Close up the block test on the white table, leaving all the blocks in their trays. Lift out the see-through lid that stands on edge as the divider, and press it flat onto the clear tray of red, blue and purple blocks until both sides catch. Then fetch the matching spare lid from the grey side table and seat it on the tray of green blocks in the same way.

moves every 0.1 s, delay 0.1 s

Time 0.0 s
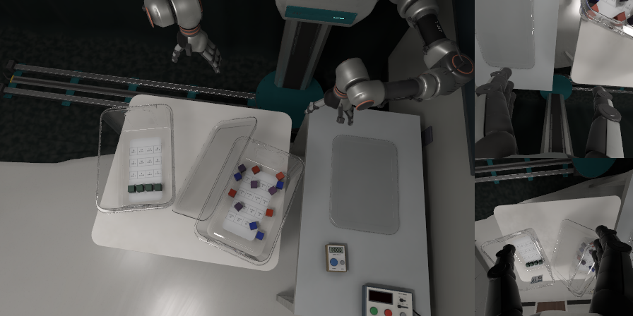C570 R458722417500600500599500485126t500425645i523574647m500574647r477574647e419679489 L572748381500600500401500515126t500576645i523426647m500426647r477426647e653705392

hold
R499504493501502501500t500506500i500494500m500494500r500494500
R498510483502506503500t500511500i500489500m500489500r500489500
R496517470502511505500t500511500i500489500m500489500r500489500
R495522459503514507500t500509499i500490499m500490499r500490499e514491460
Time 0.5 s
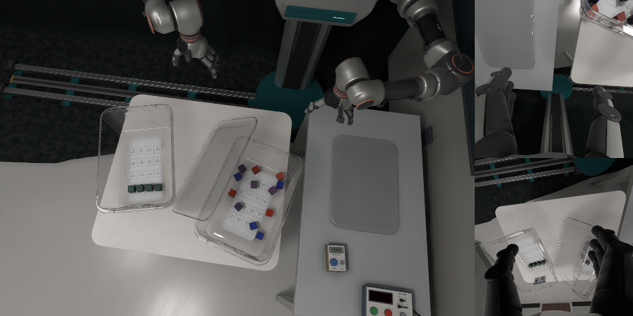C570 R457725412497600502598503479115t500432646i523565647m500565647r477565647e420678485 L572748381500600500401500515126t500576645i523426647m500426647r477426647e653705392

R494526454504516508500t500507499i500489499m500489499r500489499e518494452
R494527453503516509500t500506500i500489500m500489500r500489500e522495450
R494527454503516509500t500506500i500488500m500488500r500488500e526497450
R494526454503516509500t500507500i500487500m500487500r500487500e527506450
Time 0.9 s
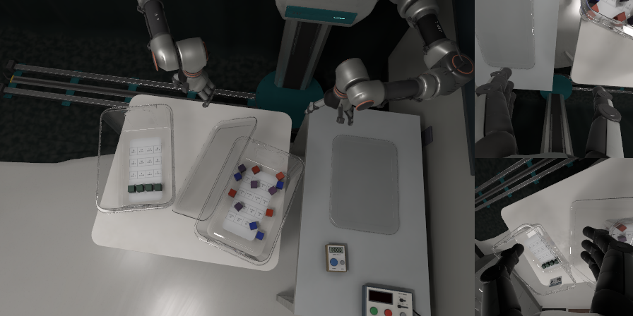C570 R454736392487599511589517457094t500440645i523552647m500552647r477552647e428674465 L572748381500600500401500515126t500576645i523426647m500426647r477426647e653705392

R494526453503516509500t500508500i500488500m500488500r500488500e529516449
R493527453503516508500t500509500i500488500m500488500r500488500e534517449
R494524459502515507500t500510499i500488500m500488500r500488500
R496518468501511507500t500510500i500489500m500489500r500489500
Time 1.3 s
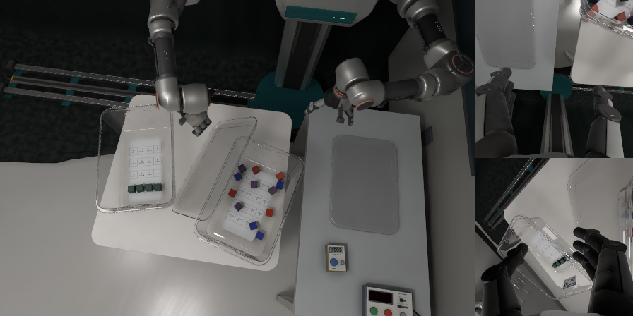C570 R450748372479595522573530439072t500449645i523538647m500538647r477538647e442679442 L572748381500600500401500515126t500576645i523426647m500426647r477426647e653705392

R497511480500507505500t500511500i500495500m500495500r500495500
R499504492t500511500i500496500m500496500r500496500
Rt500511500
Rt500512500
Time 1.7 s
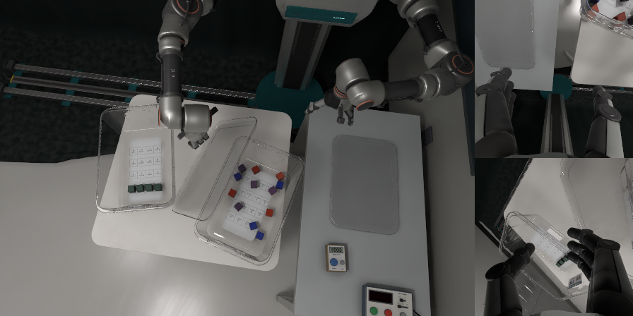C570 R450752365476594525566534433052t500460645i523530647m500530647r477530647e451684432 L572748381500600500401500515126t500576645i523426647m500426647r477426647e653705392

Rt500503500i500497500m500497500r500497500
Rt500510498i500493499m500493499r500493499
Rt500503500i500499500m500499500r500499500 B500500502
Rt500508498i500498499m500498499r500498499 B500498510
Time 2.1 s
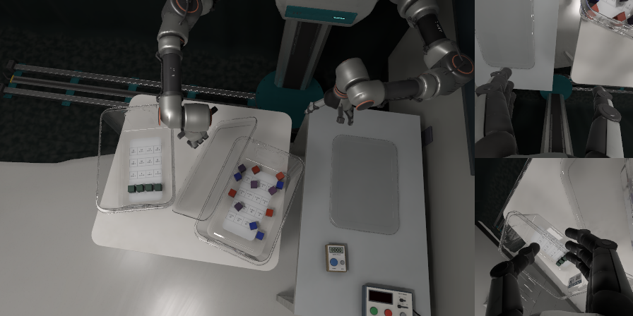C570 R450752365476594524566534433038t500469645i523525646m500525646r477525646e450684432 L572748381500600500401500515126t500576645i523426647m500426647r477426647e653705392

Rt500500501i500503500m500503500r500503500 B500495526
Rt500499500 B500492543
B500490555
Rt500499500 B499489563
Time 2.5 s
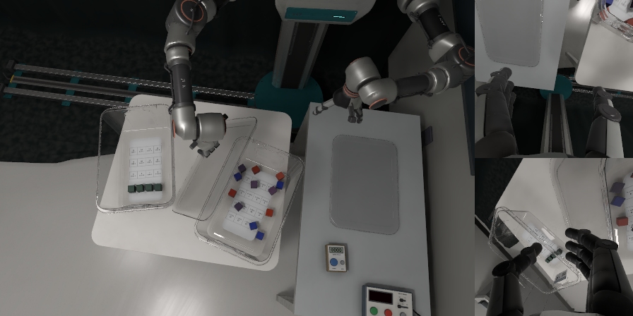C570 R461752354474594522572534439038t500471645i523527646m500527646r477527646e455684424 L582748382500600500400500505126t500576645i523426647m500426647r477426647e660705398

B498488566
R500499501500500500500 B498489563
B498490555
B498492544
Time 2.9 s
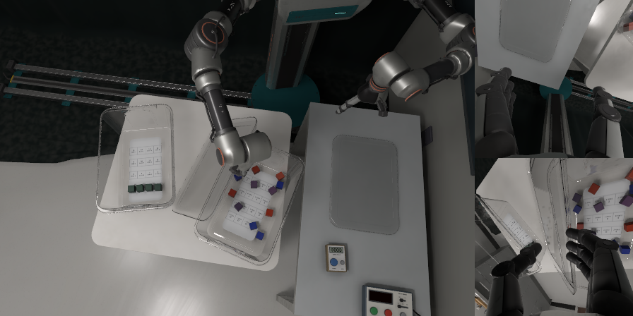C570 R489752337470594516582534454040t500470645i523528646m500528646r477528646e469684403 L602748387500600500401500486126t500576645i523426647m500426647r477426647e675705418

B498495529
hold
hold
hold
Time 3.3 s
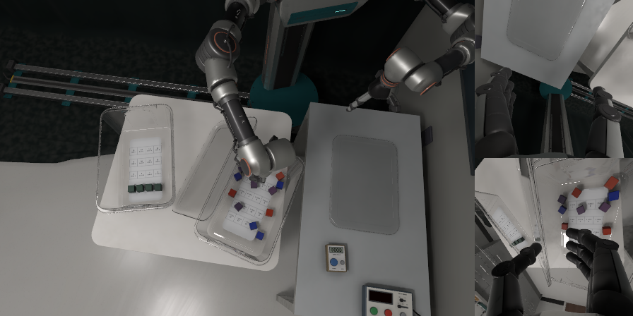C570 R500752332469594514585534460040t500470645i523528646m500528646r477528646e477684395 L609748390500600500402500479126t500576645i523426647m500426647r477426647e681705429

hold
hold
hold
hold
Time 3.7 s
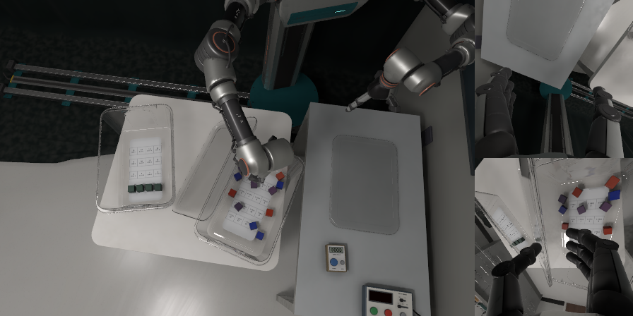C570 R500752332469594514585534460040t500470645i523528646m500528646r477528646e477684395 L609748390500600500402500479126t500576645i523426647m500426647r477426647e681705429

hold
R493508503
R486516506
R484519507
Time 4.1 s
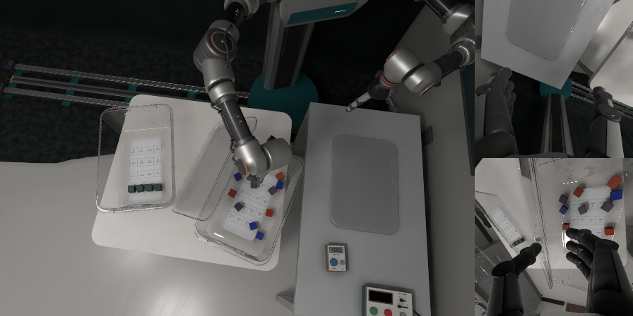C570 R498754333469594514585534460040t500470645i523528646m500528646r477528646e476684395 L609748390500600500402500479126t500576645i523426647m500426647r477426647e681705429

R484518507
R487517506500499500500
R490515505e488512502
R493512504e490513501
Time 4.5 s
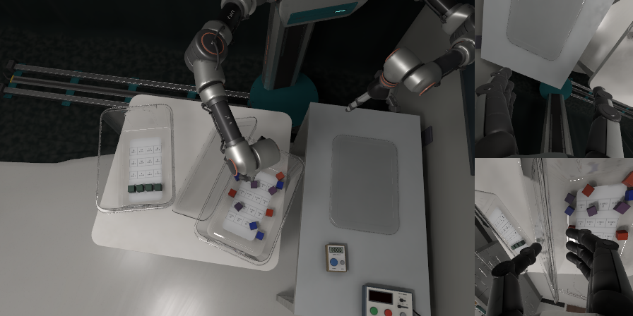C570 R491762336469594514586534461040t500470645i523528646m500528646r477528646e469687397 L609748390500600500402500479126t500576645i523426647m500426647r477426647e681705429

R494510503e494506501
R496506501e498502500
hold
hold
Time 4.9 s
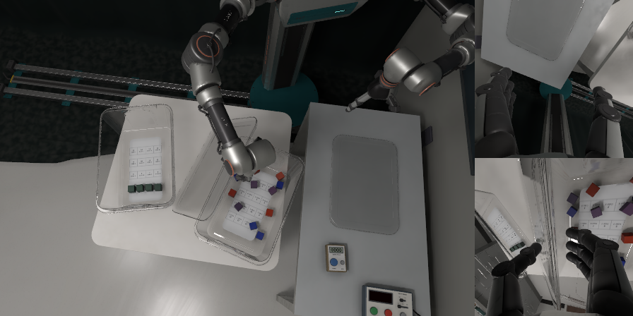C570 R489765337469594514586534461040t500470645i523528646m500528646r477528646e466690398 L609748390500600500402500479126t500576645i523426647m500426647r477426647e681705429

Rt500502500i500498500m500498500r500498500
Rt500504500i500496500m500496500r500496500
Rt500504500
Rt500504500i500496500m500496500r500496500
Rt500504500i500496500m500496500r500496500
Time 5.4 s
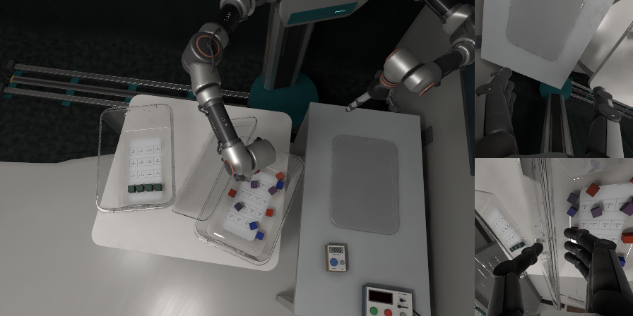C570 R489765337469594514586534461033t500474645i523524646m500524646r477524646e466691398 L609748390500600500402500479126t500576645i523426647m500426647r477426647e681705429

Rt500504500i500496500m500496500r500496500
Rt500504500i500496500m500496500r500496500
Rt500504500i500496500m500496500r500496500
Rt500504500i500496500m500496500r500496500
